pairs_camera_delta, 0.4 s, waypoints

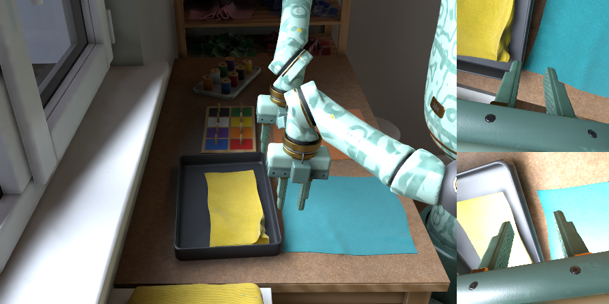R 111 -10 1158, -8 84 54, 100 6 5, 50. L 122 98 991, -7 84 54, 100 5 5, 29. Base. Camera 715, -3 -84 -54

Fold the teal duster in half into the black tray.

R: position x=+54 y=+4 z=-6 rotation rx=-0.1 ry=+2.7 rz=-1.3 | L: position x=+49 y=+5 z=-9 rotation rx=+0.0 ry=+2.9 rz=-1.9 grip=+28 | base forward=+0 left=+0 turn_left=+0.0
